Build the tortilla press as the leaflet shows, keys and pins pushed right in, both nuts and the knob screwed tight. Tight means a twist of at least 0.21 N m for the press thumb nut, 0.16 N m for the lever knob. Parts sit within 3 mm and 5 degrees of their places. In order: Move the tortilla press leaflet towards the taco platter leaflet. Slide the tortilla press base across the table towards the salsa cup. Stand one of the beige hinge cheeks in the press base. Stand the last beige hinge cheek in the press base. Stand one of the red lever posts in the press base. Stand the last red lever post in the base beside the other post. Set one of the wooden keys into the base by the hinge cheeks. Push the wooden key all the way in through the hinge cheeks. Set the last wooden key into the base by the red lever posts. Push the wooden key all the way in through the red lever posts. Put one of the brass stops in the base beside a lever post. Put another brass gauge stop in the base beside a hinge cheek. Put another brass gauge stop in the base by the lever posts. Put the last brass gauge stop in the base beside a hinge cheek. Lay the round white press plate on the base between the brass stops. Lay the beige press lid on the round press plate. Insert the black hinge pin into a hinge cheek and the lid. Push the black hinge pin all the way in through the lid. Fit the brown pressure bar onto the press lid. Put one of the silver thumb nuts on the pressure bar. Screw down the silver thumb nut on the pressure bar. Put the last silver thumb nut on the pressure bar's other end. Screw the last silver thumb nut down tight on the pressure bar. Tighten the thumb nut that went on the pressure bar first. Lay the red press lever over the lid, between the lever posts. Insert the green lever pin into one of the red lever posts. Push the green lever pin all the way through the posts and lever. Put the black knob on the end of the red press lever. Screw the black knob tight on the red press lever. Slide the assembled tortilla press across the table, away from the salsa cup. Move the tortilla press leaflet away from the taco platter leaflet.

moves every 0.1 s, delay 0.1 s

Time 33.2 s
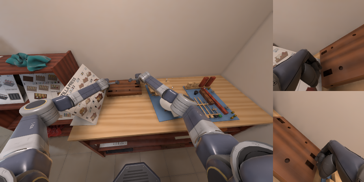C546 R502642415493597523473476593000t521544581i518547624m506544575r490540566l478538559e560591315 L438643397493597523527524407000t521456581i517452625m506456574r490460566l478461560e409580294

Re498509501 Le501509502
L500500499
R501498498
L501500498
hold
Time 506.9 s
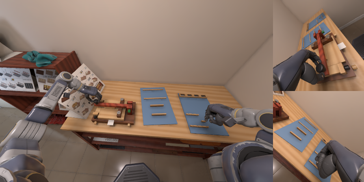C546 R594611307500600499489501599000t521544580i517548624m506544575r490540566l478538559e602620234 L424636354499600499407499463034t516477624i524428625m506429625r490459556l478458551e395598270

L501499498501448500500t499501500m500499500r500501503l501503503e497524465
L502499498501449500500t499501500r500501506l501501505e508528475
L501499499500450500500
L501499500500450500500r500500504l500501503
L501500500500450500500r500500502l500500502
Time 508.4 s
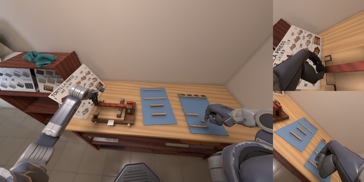C546 R594611307500600499489501599000t521544580i517548624m506544575r490540566l478538559e602620234 L425637354500600499514499401023t516472624i524434625m506433625r490460564l479461557e400612259

L499500499500552499500t501474491i498515496m500514495r500500497
L499500500500551499500t501477492i498513496m500513495r500500497l500500498
L499500500500552499500t500480494i498511497m500510497r500500497l500500498
L499500499500554499500t500485496i498508498m500508498l500500498e498474531
L499500500500555499500t499488497i499506498m501506498r500499497l500499498
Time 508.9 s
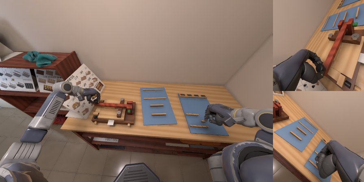C546 R594611307500600499489501599000t521544580i517548624m506544575r490540566l478538559e602620235 L424637354499600499426498433023t516472624i524434625m506433625r490460559l479460554e395601267

L500500500500555499500t499491498i499505499m501505499
L501499499500542499500t499495499i500503499m500502499r500500499
L501499499500521499500t500499500i499500500m499500500r500501502l500501501
L500500499t500501500i500498500m499498500
L500500498500499500500t500502500i500497500m500497500r500500501
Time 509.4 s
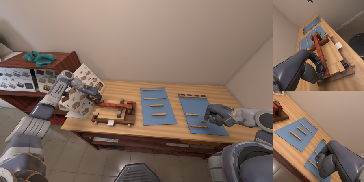C546 R594611307500600499489501599000t521544580i517548624m506544575r490540566l478538559e602620234 L424636354500600500400500496026t516474625i523433625m506433625r490460558l478460553e400592282

L500500498500484500500t500503500i500496500m500496500
L500500499500463500500t500505500i500496500m500495500r500500502l501500502e484520467
L500500499500449500500t499504500m500497500l500500503
L500499498500445500500m501499500l500500503
L500498498501447500500r500500502l500500503
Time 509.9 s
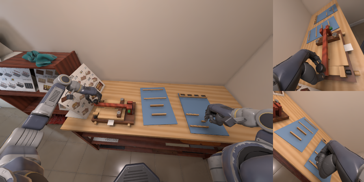C546 R594611307500600499489501599000t521544580i517548624m506544575r490540566l478538559e602619234 L424637354499600499419499442037t516479625i524428625m505427625r491460561l479461555e395602265

L501499498501449500500r500500502
L502500499500450500500r500500502
L501499500500450500500r500500502l500500502e509511497
L501500500500449501500r500500502
L501500499500447501500
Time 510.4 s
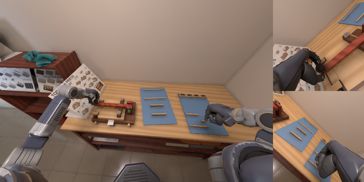C546 R594611307500600499489501599000t521544580i517548624m506544575r490540566l478538559e602620235 L424636354500600499492499400037t515480625i524428625m506427625r491460564l478461558e397609258

L500500499500453501500t500494500i500505500m500505500r500500502e518504524
L500500499500474501500
Lt500494500i500505500m500505500
L499500498499498500500i500501500m500501500
Lt501486496i499506498m500506498r500499498l501500499
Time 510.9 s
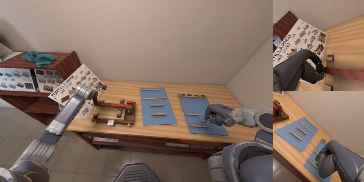C546 R594611307500600499489501599000t521544580i517548624m506544575r490540566l478538559e602620234 L425636354500600500552500415027t515475625i524432625m506432625r491460566l478461559e404612266

Lt502473491i498512496m499512495r500500497l501500497
Lt503470488i498514495m499514494
Lt503472490i498514496m499515495r500500497
Lt502478493i499512497m500512496r500500497l500500498
L499500499500506500500t502483495i499509498m500510497l500500498
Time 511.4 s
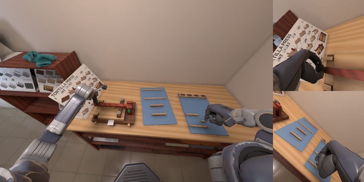C546 R594611307500600499489501599000t521544580i517548624m506544575r490540566l478538559e602620234 L425636354500600500553500415023t515472624i523434625m506433625r491460562l479461556e404612266

L499500499500527500500t501485495i499507498m500508497r499500497l500499498
L500500499500546500500t500488497i499506499m500506498l501499498e481494478
L499500498500551499500r500499497l500499498
L499500498500551499500t500485496i499507498m500507497l500499498
L499500499500550499500t500484495i499508498m500508497r500499498l500500498
